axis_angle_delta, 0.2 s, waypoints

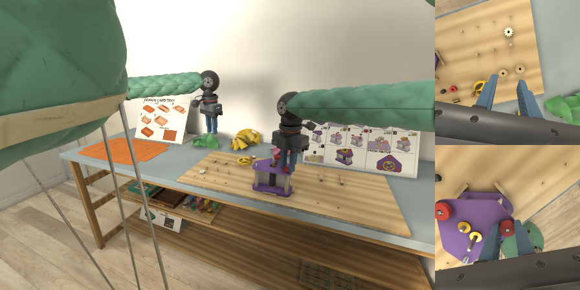R 593 -326 122, 0 0 -100, -51 -86 0, 23. L 708 14 191, 0 0 -100, 52 86 0, 33. Base. Camera -77 -389 458, 84 41 -36, 42 -91 -5

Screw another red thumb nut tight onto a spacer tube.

right position: 0.1 0.1 0.0; rotation: 0.00 0.00 -1.00 29.5; gripper: 0.0
left position: 0.0 0.0 0.0
base: 0.0 0.0 0.0
